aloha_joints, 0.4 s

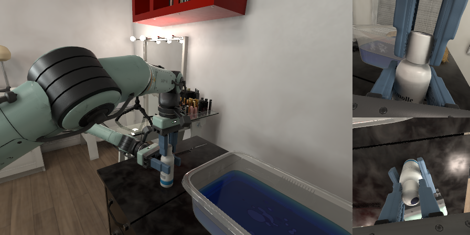R joints 0 43 32 64 -44 81 -62, 473 -94 898, 0 0 -100, -100 -6 0, 28. L joints 29 78 61 83 29 28 53, 478 -115 847, 24 -97 0, -97 -24 0, 48. Torso joints 261. Camera 152 -503 1196, 61 72 -33, 77 -64 5
[0.498, 1.361, 1.068, 1.441, 0.513, 0.488, 0.930, 0.51, 0.001, 0.754, 0.559, 1.115, -0.766, 1.407, -1.083, 0.29, 0.261]

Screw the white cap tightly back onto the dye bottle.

[0.542, 1.400, 1.133, 1.515, 0.535, 0.356, 0.864, 0.46, -0.095, 0.725, 0.364, 1.116, -0.637, 1.354, -0.097, 0.24, 0.261]
